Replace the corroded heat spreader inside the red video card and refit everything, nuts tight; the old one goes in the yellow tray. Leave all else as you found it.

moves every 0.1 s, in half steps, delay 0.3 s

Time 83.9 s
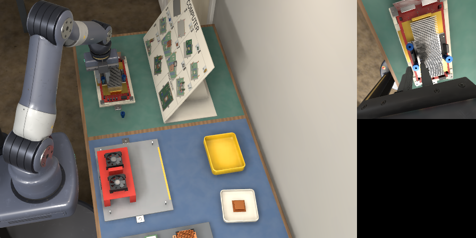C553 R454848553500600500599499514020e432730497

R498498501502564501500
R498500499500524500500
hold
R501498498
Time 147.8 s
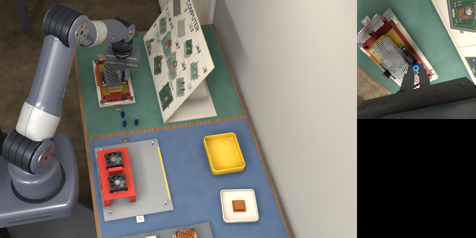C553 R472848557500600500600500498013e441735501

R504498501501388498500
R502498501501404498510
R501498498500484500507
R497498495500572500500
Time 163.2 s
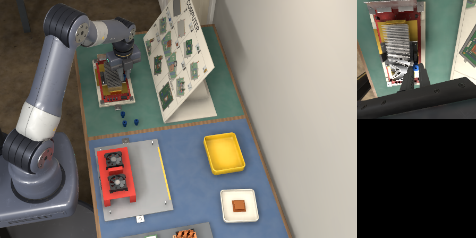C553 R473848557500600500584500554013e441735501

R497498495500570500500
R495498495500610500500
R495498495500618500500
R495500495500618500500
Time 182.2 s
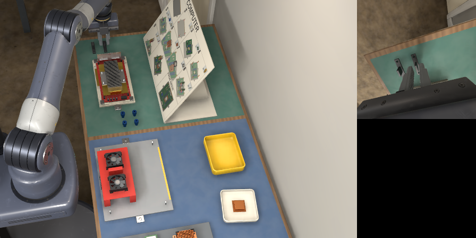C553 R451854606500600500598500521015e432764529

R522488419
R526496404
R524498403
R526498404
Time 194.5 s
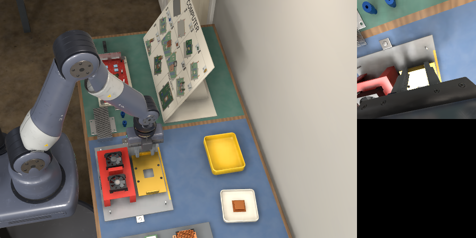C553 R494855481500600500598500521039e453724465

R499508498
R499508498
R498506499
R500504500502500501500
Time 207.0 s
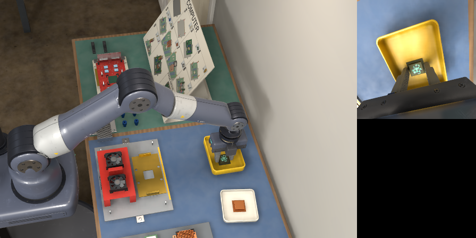C553 R559858480500600500598500521042e488756466

R498488499
R498474499
R499454498
R503440490
R508456457500502500500
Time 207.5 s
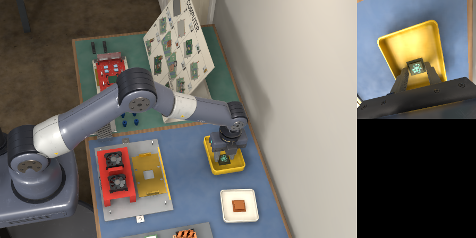C553 R559856480500600500598500521042e488755466

R516480419500504500500
R522494398502506501500
R522498398502506501500
R520500398500506500500
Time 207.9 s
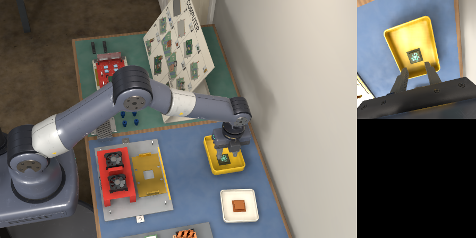C553 R561847474500600500598500520042e485751463

R519498400498506499500
R518498412
R514500425500504500500
R509506453
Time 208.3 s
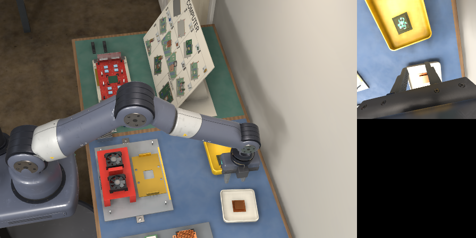C553 R565847451500600501599500515042e488753452

R504510478
hold
R499500498
R498498499
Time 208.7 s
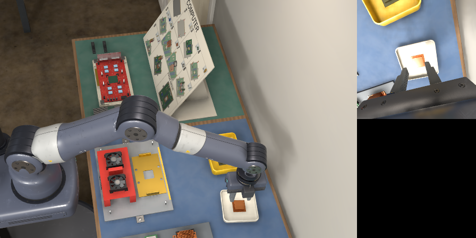C553 R568848438500600501599500513042e490756444

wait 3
R498498501
R498496501
hold
hold
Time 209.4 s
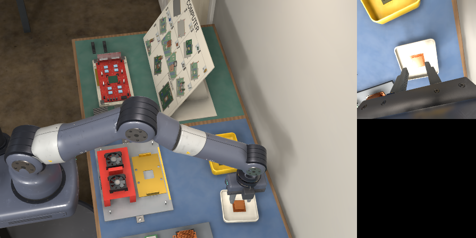C553 R568848437500600500599500513042e491757444

hold
R502510501500506500500
R504522501500512500500
R504534501500510500500
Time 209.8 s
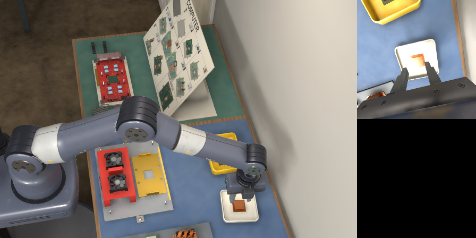C553 R568848438500600500599500513042e490757444

R502538501
R499532502500502500500
R498522501
R498510499
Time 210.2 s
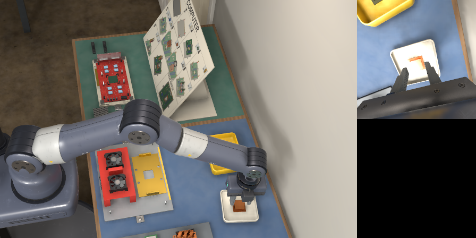C553 R569854438499600500600501507042e492760444

hold
hold
R498498499499500498477
hold
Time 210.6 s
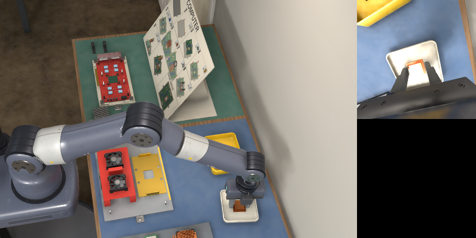C553 R569858438499600500600501506042e494763444

R498498499500500500500
hold
hold
hold
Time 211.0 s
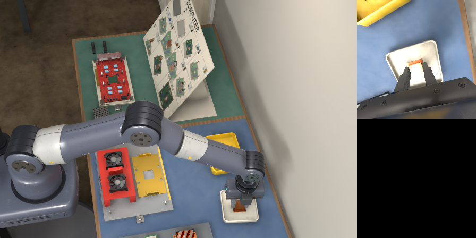C553 R569858438500600500600500506030e493762444

hold
hold
R498500499
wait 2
R498490499
R498474499
R499450498
R495434503
R479438523
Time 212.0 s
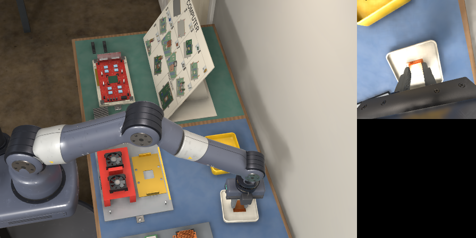C553 R569858438500600500600500506029e493762444

R458456547500498500500
R441478565
R429492576500498500500
R426498579500496500500
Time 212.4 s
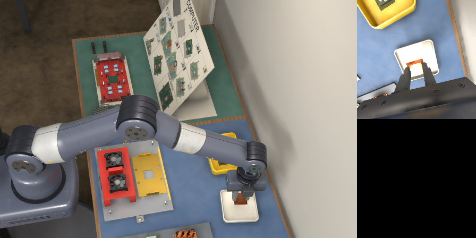C553 R568846440500600500600500506029e489755445

R426498579
R426498579502498501500
R426496579502498501500
R426496579499496502500
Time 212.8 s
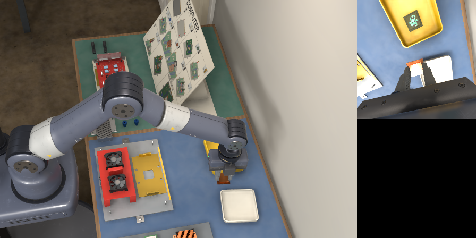C553 R554843456501600500600499508029e480743453

R428498580
R428498580502498501500
R429498578502498501500
R427498577500496500500
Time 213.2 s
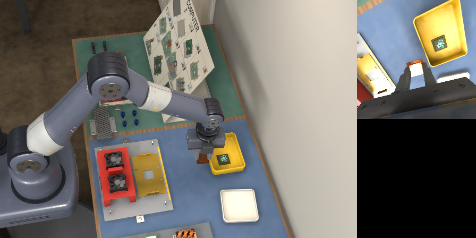C553 R538843474500600500599500511029e470735461

R426498579
R427498577502498501500
R429498578502496501500
R428498580
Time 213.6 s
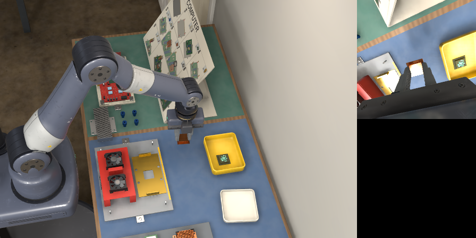C553 R523843492500600500599500513029e462730469

R428498580500498500500
R427498577
R429498578501496502500
R429498578
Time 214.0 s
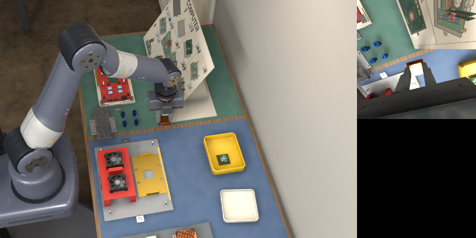C553 R507843510501600500599499515029e454728476

R428498580502498501500
R429498578500498500500
R429498578500496500500
R429498578
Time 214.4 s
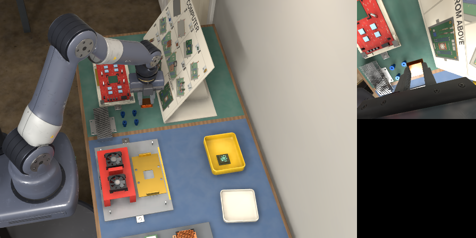C553 R491843528500600500599500517029e447728484

R429498578502498501500
R431500577502496501500
R435504571
R454528548
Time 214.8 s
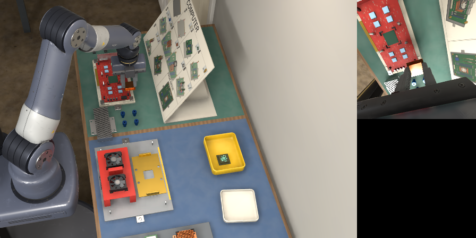C553 R476843546500600499598500519029e441729492

R477550525
R494546507
R498530499
R499512496
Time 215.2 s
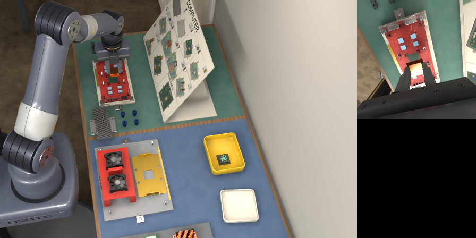C553 R463846561500600500598500520029e436733501

hold
R501498498
hold
hold
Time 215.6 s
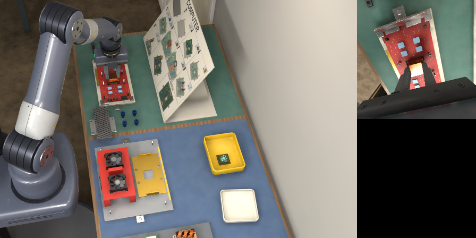C553 R462853562500600500598500520029e437737505

R501498498
hold
R503498497
hold
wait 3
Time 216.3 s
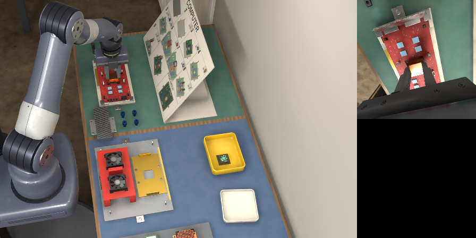C553 R462853562500600500598500520029e437737505

R498502499
R498506499
R498506499
R501506498
R501506498
R501504498
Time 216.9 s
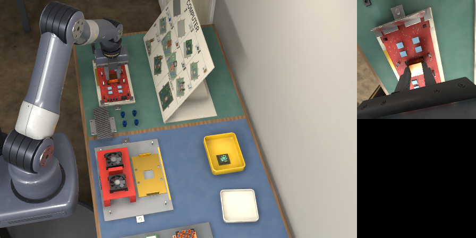C553 R462854562500600500598500520029e437737506

hold
hold
R501500498500500500513
hold
R501498498
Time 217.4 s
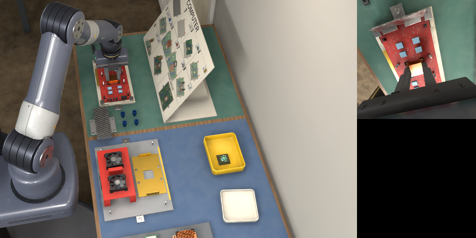C553 R462855562500600500598500520029e438738507

hold
hold
hold
hold
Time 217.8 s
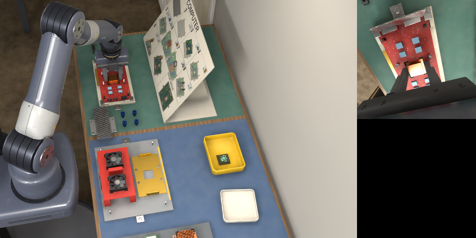C553 R462856562500600500598500520042e438738507

hold
R499490498
R499478498500500500510
R502460492
R508450479
R520464449
R532488420
